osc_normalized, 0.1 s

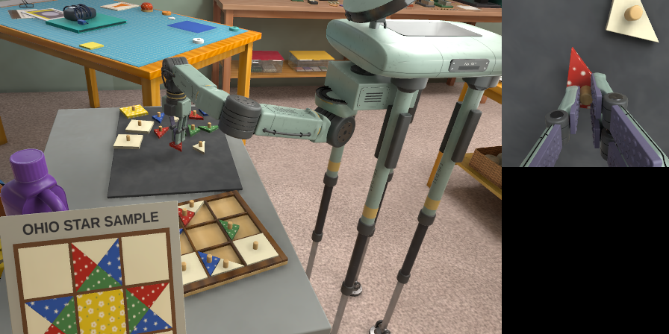R 684 -226 76, 0 0 -100, -73 68 0, 10. Base. Camera 798 1024 750, -25 -81 -53, -96 25 7

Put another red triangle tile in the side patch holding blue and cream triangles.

[-0.020, 0.139, 0.024, 0.000, -0.003, 0.021, 1.00, 0.000, 0.000, 0.000]
